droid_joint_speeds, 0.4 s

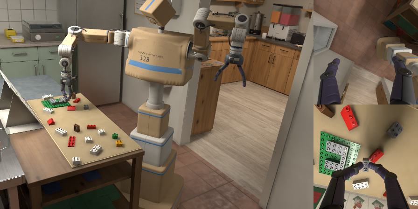R joints 97 68 -115 95 -71 1 45, 341 -481 82, 0 0 -100, 32 95 0, 8, tips 0 -13 145, 0 12 146. L joints 138 -2 94 94 84 47 -93, 300 500 383, 0 0 -100, 0 -100 0, 126, tips 0 75 146, 0 -74 147. Torso joints 594. Base. Camera 1815 643 831, -87 -30 -38, -36 93 9

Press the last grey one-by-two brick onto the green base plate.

[0.00, 0.36, 0.00, -0.44, -0.03, 0.10, -0.25, 1.00, 0.000, 0.000, 0.000, 0.000, 0.000, 0.000, -0.01, 0.00, 0.00, 0.00, 0.00, -0.01, 0.00, 0.00, 0.000, 0.000, 0.000, 0.000, 0.000, 0.000, 0.003, 0.000, 0.000, 0.000]
